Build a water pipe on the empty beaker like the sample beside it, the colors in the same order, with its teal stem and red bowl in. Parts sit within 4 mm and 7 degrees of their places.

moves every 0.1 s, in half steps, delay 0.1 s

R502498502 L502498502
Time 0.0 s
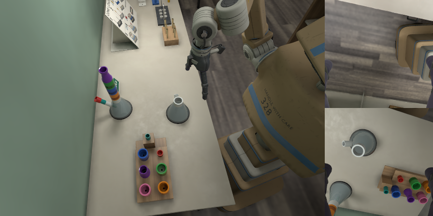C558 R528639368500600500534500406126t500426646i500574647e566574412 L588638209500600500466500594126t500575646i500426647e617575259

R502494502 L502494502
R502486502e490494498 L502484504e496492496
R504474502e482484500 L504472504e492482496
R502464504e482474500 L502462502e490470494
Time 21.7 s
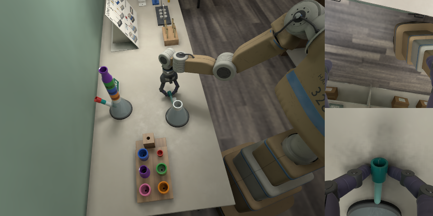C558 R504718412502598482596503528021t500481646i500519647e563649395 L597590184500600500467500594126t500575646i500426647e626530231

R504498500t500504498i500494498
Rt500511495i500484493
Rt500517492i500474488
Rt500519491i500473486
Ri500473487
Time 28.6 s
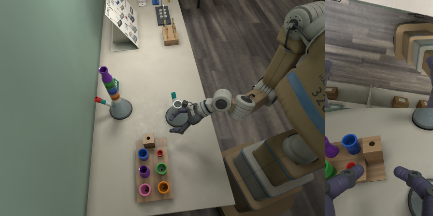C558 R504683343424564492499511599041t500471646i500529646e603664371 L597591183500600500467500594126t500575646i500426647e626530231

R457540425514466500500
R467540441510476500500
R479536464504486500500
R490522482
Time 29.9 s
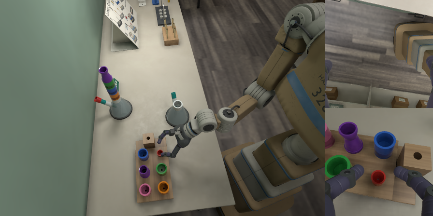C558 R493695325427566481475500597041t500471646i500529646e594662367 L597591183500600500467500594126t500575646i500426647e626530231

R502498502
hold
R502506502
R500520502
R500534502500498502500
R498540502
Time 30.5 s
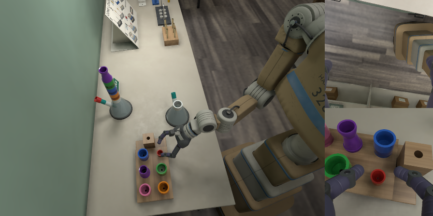C558 R493697325427566481475500597041t500471646i500529646e595662367 L597590183500600500467500594126t500575646i500426647e626530231

R496542500
R496544500
R496538500t500504500i500496500
R498528502
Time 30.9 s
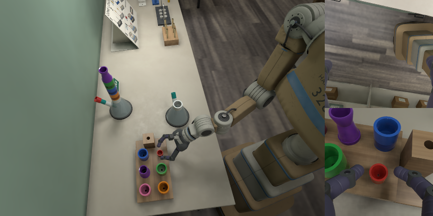C558 R492707324427565481474499597041t500471646i500529646e595662367 L597590183500600500467500594126t500575646i500426647e626530231

R500514502t500504500i500496500
R502504502t500504500i500496500
Rt500504500i500496500
Rt500504500i500496500
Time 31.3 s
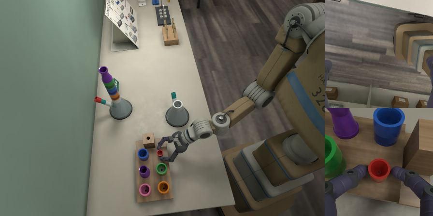C558 R492711324427565481474500597032t500476646i500524646e594662366 L597590183500600500467500594126t500575646i500426647e626530231

Rt500504500i500496500
Rt500504500i500496500
Rt500502500i500496500
R502484502t500506498i500491497e494500504
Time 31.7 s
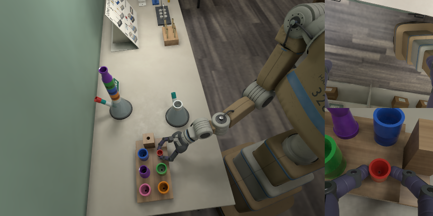C558 R492711324427565481474500597024t500480646i500521647e594662366 L597590183500600500467500594126t500575646i500426647e626530231

R502460504t500513495i500480492e496502506
R504442524496500498500t500519492i500472487
R509438560488500496500
R510440588482498496500t500519492i500473488
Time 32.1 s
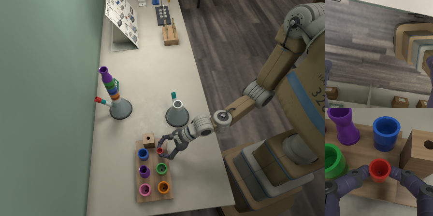C558 R492704326427566480474501597020t500482645i500519646e595663368 L597591183500600500467500594126t500575646i500426647e626530231

R512448602476496498500
R512456608474496498500e522506522
R516464608474498496500t500518492e493504536
R516468608474498494500e467500551
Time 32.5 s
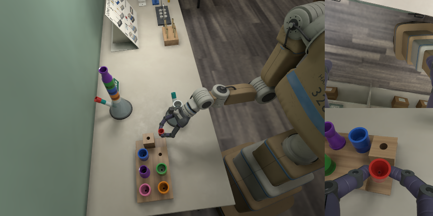C558 R494693345429563469473516595020t500482645i500519646e602665375 L597590183500600500467500594126t500575646i500426647e626530230

R518470612472496493500e451496571
R518472610470496493500e454490599
R520474612470494491500e472480635
R520474610470494491500e491468650
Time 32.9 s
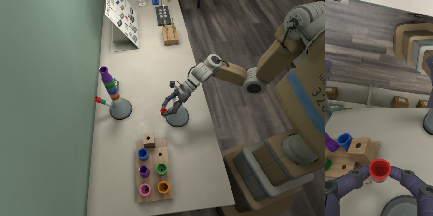C558 R498687368432559457473534590020t500482645i500519646e596665390 L597591183500600500467500594126t500575646i500426647e626530230

R522476610470496493500e505456644
R522480612470496493500e514444634
R524486608472496493500e512436616
R522498592476496496500e512440590
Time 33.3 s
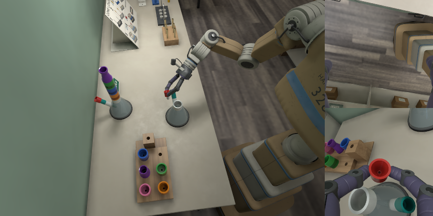C558 R502682391436552443472554580020t500482645i500519646e597656420 L597590184500600500467500594126t500575646i500426647e626530230

R521514556484498498500e513460554
R518520524e512482524
R510512506e506496508
hold
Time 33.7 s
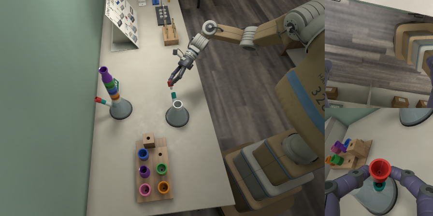C558 R506685405439546436472564572020t500483645i500519646e600647433 L597590184500600500467500594126t500575646i500426647e626530230

R502496498
hold
R506500496
R508504490500502502500
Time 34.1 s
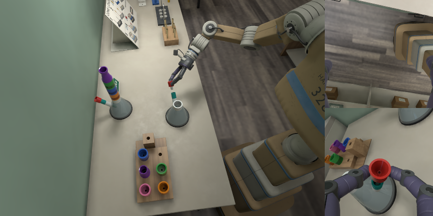C558 R507685405439546436472564572020t500483645i500519646e600647433 L597590184500600500467500594126t500575646i500426647e626530230

R510512482
R512524474
R510528474
R506520480
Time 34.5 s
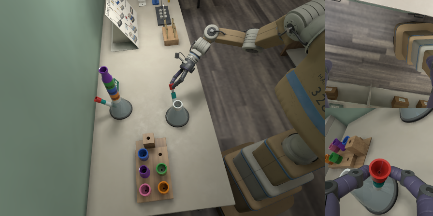C558 R508689402438545436472563572020t500483645i500519646e602650431 L597590184500600500467500594126t500575646i500426647e626530230

R504510488
hold
hold
Rt500510496i500484494
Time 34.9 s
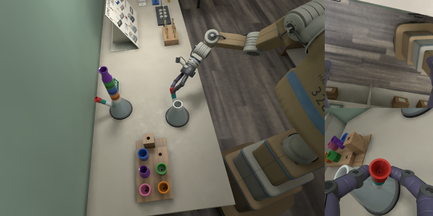C558 R509692399437545437472563572020t500483645i500519646e603651429 L597590184500600500467500594126t500575646i500426647e626530230

Rt500501500i500498500
Rt500498500i500502500
Rt500496500i500504500
Rt500491500i500508500
Rt500490500i500509500
Rt500493500i500506500
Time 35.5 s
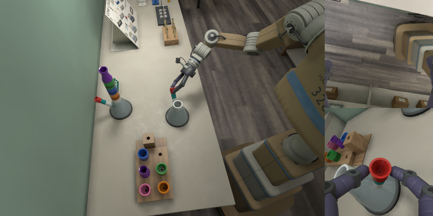C558 R509692399438546436473563572029t500478646i500523646e603651429 L597590184500600500467500594126t500575646i500426647e626530230

Ri500502500
R500486506t500492500i500508500 L504498500
R496464522i500507500
R490442514502496502500
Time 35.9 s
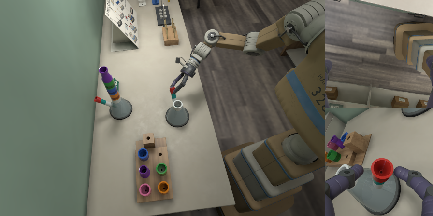C558 R509691399438546436473563572044t500469646i500530646e603651429 L597590184500600500467500594126t500575646i500426647e626530230

R484428478506492506500
R481432438510488508500
R484448410514484510500
R486464396514482510500
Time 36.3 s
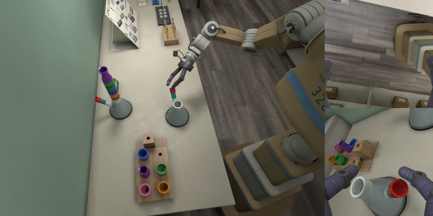C558 R505679395439546435467559573055t500464646i500535646e600649431 L597590184500600500467500594126t500575646i500426647e626530230

R490474388514482512500
R492480386516482512500
R492486388516482512500
R492490388516480512500
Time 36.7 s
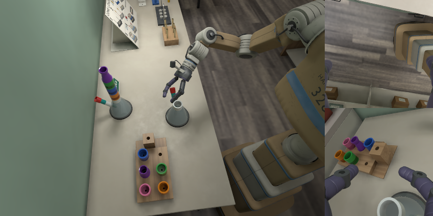C558 R502673372444549433453548574055t500463646i500535646e592652425 L597590184500600500467500594126t500575646i500426647e626530230

R492494386516480512500
R494498390514482510500
R494502390514482510500
R494506388516482512500
